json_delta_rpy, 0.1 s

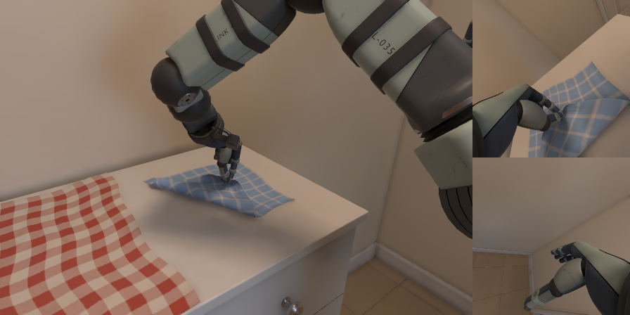R 560 50 1211, 0 0 -100, 100 0 0, 81, tips 13 -10 103, 18 89 104, 3 90 105, -11 90 102. L 372 532 993, 0 1 -100, -92 39 0, 0, tips 14 -33 104, 15 -45 105, 6 -38 52, -9 -36 47. Camera -224 427 1317, 90 13 -42, 15 -99 1

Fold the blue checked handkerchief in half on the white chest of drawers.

{"left": {"position": {"x": 8.3, "y": -8.7, "z": -2.8}, "rotation": {"roll": 0.0, "pitch": 0.1, "yaw": -3.3}, "grip": 0.01, "index": {"index_x": 0.5, "index_y": 1.0, "index_z": -0.5}}}
